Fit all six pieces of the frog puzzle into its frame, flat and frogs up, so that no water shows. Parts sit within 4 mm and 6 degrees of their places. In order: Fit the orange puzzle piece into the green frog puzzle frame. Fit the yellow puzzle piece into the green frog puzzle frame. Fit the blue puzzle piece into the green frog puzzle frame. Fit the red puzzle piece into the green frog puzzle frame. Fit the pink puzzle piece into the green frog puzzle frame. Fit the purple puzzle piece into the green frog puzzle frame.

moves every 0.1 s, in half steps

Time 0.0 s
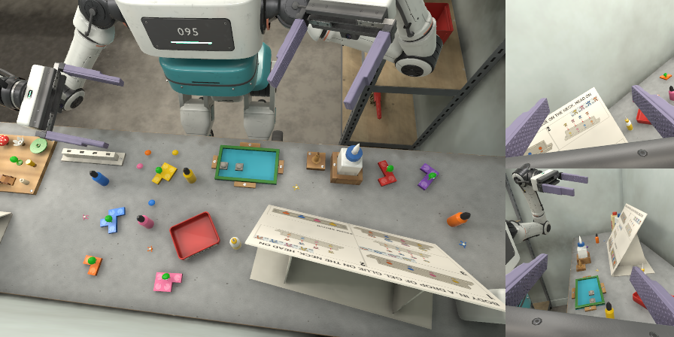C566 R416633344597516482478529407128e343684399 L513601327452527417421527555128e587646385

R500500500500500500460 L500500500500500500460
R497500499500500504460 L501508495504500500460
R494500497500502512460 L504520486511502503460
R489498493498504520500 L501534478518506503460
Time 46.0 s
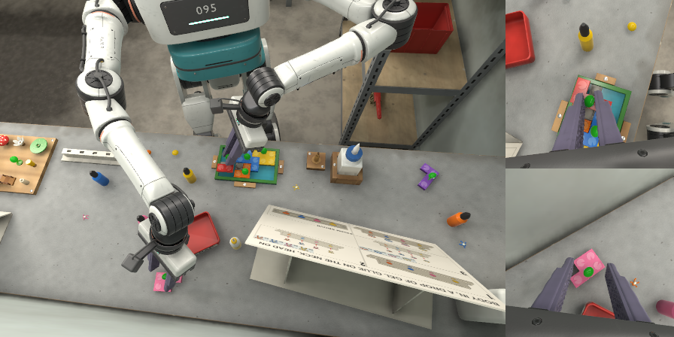C566 R432689265466589468431500573049e414625349 L470686339461591486467501594016e563622384

R502536499 L500532500
R500524500 L500526500
R500512500 L500522500
L500518500
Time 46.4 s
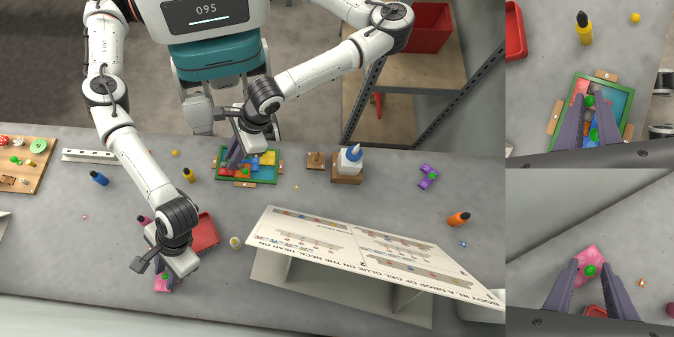C566 R433694265466589468431500573035e414628349 L470692340460591486467500594016e563625384

L500510500
hold
hold
R500500500500500500464 L500500500500500500514
hold
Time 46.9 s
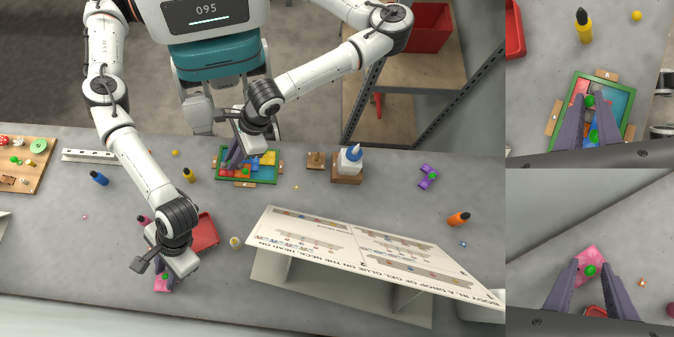C566 R433695265466589468431500573035e414628349 L470694339460591485467501594016e563626384

hold
hold
hold
hold
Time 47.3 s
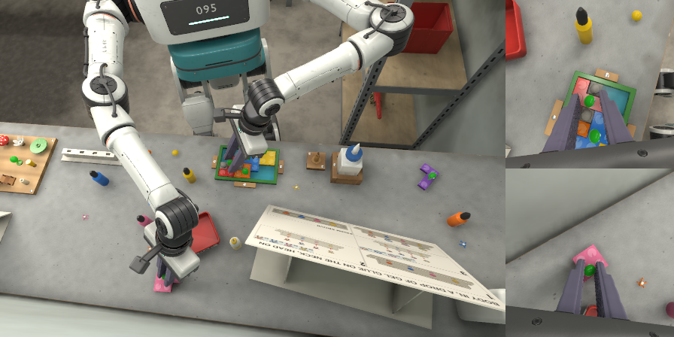C566 R433695265466589468431500573016e414628349 L470694339460591486467501594030e563626384

R500488500 L500490500
R500468500 L500470500
R505448504500492500500 L511452496
R511434512500478500500 L530440485500498500500
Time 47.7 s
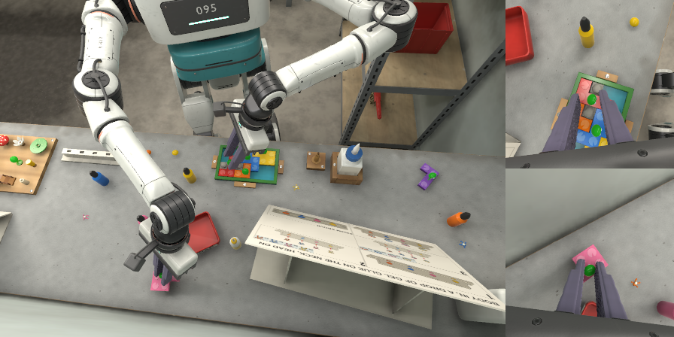C566 R433686266468588466428500569016e412624349 L472686339460591485467501594030e564623385

R520434523500468500500 L552438475500496500520
R529444534500464500500 L569444467498494501500
R536458542500464500500 L582456462498494501500
R539470544503464501500 L587466459500494500500e532492532
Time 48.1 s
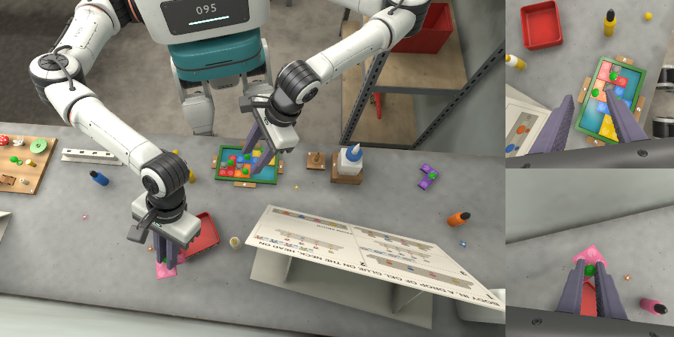C566 R440675274478588458412500547016e398613350 L488675331460590483463501593050e571620391

R538480545503462501500 L589474458500494500500e528498528
R536486542502462499500 L592482459498496501500e523502524
R535488540500462500500e468482509 L592486459498496501500
R535492540501462502500 L594486460500494500500
